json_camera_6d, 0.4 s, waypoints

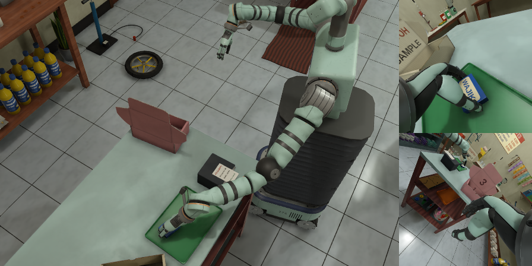R 119 -373 1783, -6 66 75, -53 61 -58, 44, tips 13 11 105, 18 67 105, 3 67 106. L -117 357 1424, -21 39 90, 74 -53 41, 65, tips 13 1 105, 18 -76 105, 4 -76 105. Base. Camera 2180, 2 -59 -80
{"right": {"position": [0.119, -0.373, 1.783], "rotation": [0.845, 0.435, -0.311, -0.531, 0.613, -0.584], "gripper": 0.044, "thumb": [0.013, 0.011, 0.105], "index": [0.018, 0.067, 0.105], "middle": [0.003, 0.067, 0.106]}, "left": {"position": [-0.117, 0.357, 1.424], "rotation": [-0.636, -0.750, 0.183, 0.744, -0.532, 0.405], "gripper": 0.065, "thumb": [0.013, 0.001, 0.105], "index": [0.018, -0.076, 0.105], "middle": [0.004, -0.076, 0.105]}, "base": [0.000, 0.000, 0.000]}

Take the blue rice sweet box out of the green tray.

{"right": {"position": [0.119, -0.373, 1.783], "rotation": [0.844, 0.434, -0.314, -0.533, 0.612, -0.584], "gripper": 0.043, "thumb": [0.013, 0.011, 0.105], "index": [0.018, 0.069, 0.105], "middle": [0.003, 0.069, 0.105]}, "left": {"position": [-0.117, 0.305, 1.388], "rotation": [-0.636, -0.750, 0.183, 0.744, -0.532, 0.405], "gripper": 0.050, "thumb": [0.013, -0.009, 0.106], "index": [0.018, -0.068, 0.105], "middle": [0.004, -0.070, 0.105]}, "base": [0.000, 0.000, 0.000]}
